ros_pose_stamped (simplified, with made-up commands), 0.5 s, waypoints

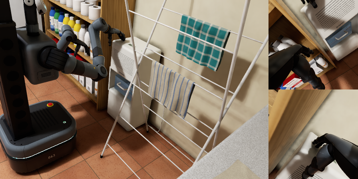R 645 14 725, 32 0 -95, 95 0 32, 94, tips 17 -10 123, 29 103 124, 6 100 124, -18 103 121. L 439 161 592, 0 0 -100, -100 0 0, 96, tips 17 13 122, 29 -106 123, 6 -107 125, -18 -107 121. Camera -350 -1236 1321, 60 59 -53, 75 -65 12
right_pose: {position: {x: 0.6453, y: 0.0136, z: 0.7250}, orientation: {x: 0.699, y: 0.696, z: 0.118, w: 0.114}}
right_gripper: {position: 0.0943}
right_thumb: {thumb_x: 0.0171, thumb_y: -0.0096, thumb_z: 0.1230}
right_index: {index_x: 0.0287, index_y: 0.1029, index_z: 0.1244}
right_middle: {middle_x: 0.0056, middle_y: 0.0995, middle_z: 0.1244}
right_ring: {ring_x: -0.0176, ring_y: 0.1028, ring_z: 0.1213}
left_pose: {position: {x: 0.4391, y: 0.1608, z: 0.5919}, orientation: {x: -0.708, y: 0.707, z: 0.000, w: 0.000}}
left_gripper: {position: 0.0960}
left_thumb: {thumb_x: 0.0168, thumb_y: 0.0127, thumb_z: 0.1220}
left_index: {index_x: 0.0291, index_y: -0.1060, index_z: 0.1235}
left_middle: {middle_x: 0.0056, middle_y: -0.1069, middle_z: 0.1246}
left_ring: {ring_x: -0.0180, ring_y: -0.1070, ring_z: 0.1210}

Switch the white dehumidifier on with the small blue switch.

right_pose: {position: {x: 0.6470, y: 0.0131, z: 0.7223}, orientation: {x: 0.699, y: 0.697, z: 0.116, w: 0.112}}
right_gripper: {position: 0.0960}
right_thumb: {thumb_x: 0.0173, thumb_y: -0.0099, thumb_z: 0.1227}
right_index: {index_x: 0.0286, index_y: 0.1029, index_z: 0.1244}
right_middle: {middle_x: 0.0056, middle_y: 0.1039, middle_z: 0.1245}
right_ring: {ring_x: -0.0178, ring_y: 0.1028, ring_z: 0.1213}
left_pose: {position: {x: 0.4398, y: 0.1608, z: 0.5914}, orientation: {x: -0.708, y: 0.707, z: 0.000, w: 0.000}}
